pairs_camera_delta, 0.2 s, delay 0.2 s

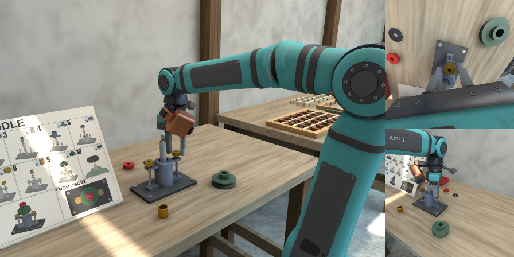R -54 71 1010, 0 95 31, 94 11 -32, 37. Base. Camera 489, 0 -95 -31

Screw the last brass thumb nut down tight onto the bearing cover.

position x=+1 y=+0 z=+1 rotation rx=+0.0 ry=-30.8 rz=-9.9 grip=-37 | base forward=+0 left=+0 turn_left=+0.0
